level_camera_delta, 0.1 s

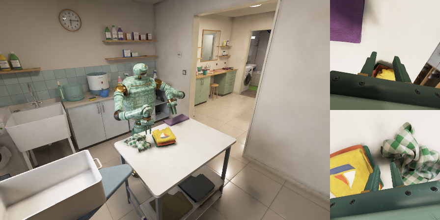R -157 702 1134, 2 100 -9, -98 0 -20, 24. L 88 669 1460, 25 90 -34, 57 -43 -70, 39. Base. Camera 1637, -1 40 92, 100 2 0

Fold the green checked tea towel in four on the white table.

R508524492504507497500 L500500499 B500500500
